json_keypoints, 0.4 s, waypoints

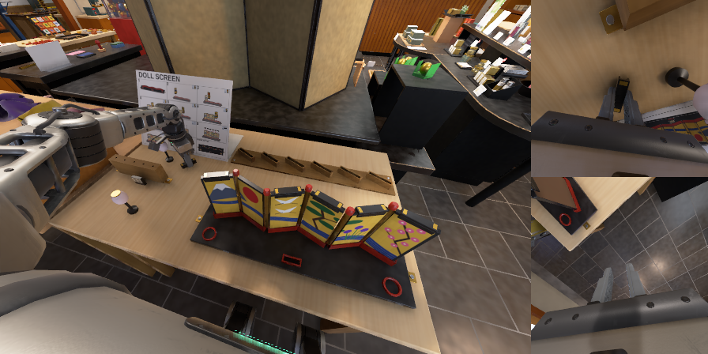R 390 -430 262, 0 0 -100, 91 -42 0, 24. L 533 465 13, 0 0 -100, 55 84 0, 16. Base. Head 16 48. Camera 116 22 505, 64 18 -74, 28 -96 0
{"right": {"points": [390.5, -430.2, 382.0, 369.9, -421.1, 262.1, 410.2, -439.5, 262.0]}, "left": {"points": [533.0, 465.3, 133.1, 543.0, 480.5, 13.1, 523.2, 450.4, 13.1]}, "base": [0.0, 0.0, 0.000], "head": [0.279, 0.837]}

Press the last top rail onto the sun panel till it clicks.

{"right": {"points": [391.0, -430.8, 381.3, 370.1, -421.7, 261.3, 411.0, -440.3, 261.2]}, "left": {"points": [533.0, 465.7, 163.1, 538.5, 473.8, 43.1, 527.6, 457.1, 43.1]}, "base": [0.3, 0.0, 0.000]}
